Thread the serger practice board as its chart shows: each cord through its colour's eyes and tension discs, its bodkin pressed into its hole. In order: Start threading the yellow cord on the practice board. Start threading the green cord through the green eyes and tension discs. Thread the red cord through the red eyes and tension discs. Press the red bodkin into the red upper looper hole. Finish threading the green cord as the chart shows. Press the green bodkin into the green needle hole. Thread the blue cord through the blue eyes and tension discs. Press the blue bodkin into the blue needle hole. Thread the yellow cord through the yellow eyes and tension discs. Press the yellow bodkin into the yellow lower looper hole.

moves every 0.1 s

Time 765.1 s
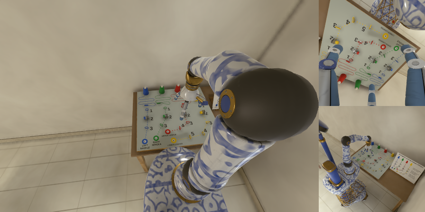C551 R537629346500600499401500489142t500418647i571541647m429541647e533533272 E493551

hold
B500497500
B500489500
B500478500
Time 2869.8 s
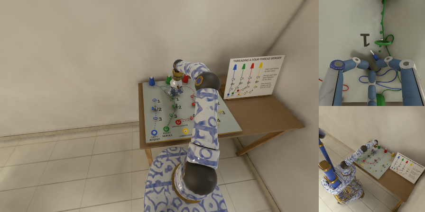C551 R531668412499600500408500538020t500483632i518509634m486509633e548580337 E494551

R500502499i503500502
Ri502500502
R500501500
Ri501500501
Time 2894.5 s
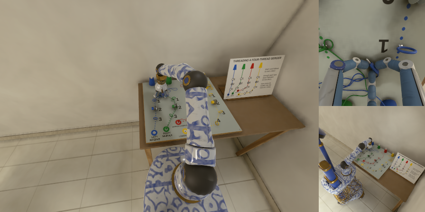C551 R504672406500600500407500538018t500483633i515509633m485509633e535578338 E494551

Rt500499500
hold
hold
R501501500
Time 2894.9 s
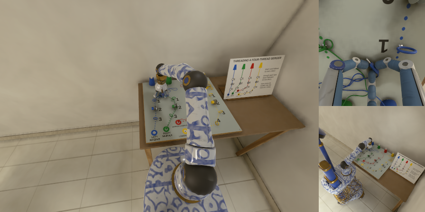C551 R504672406500600500407500538018t500483633i515509633m485508633e535578338 E494551

hold
R500502500
hold
Rm499500500
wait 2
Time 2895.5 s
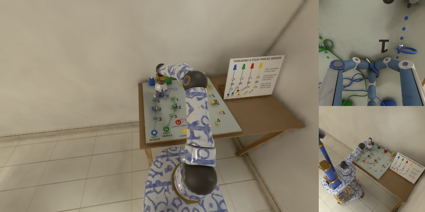C551 R504672407500600500407500538018t500483632i514508632m485509632e535579338 E494551

R500501500t500498500i502501500m498501500
Rt500498501
hold
Rt500498501i502501501m498501501
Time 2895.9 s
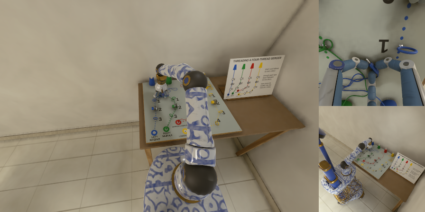C551 R504672406500600500407500538020t500482632i516509632m484509632e535579338 E494551

hold
hold
Rt500498502
hold
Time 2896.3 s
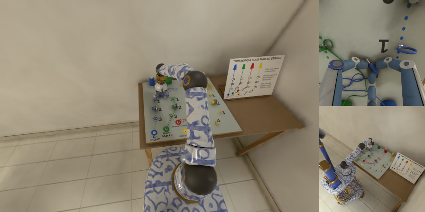C551 R504672406500600500407500538021t500482632i516509632m484509632e535579338 E494551

hold
Ri501500501m500500501
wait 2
Ri500500501
Rt500497502i501501501m499501501
Ri502501501
R501501500t500497501
Rt500497501
Rt500497501m498501500
Ri501501500
hold
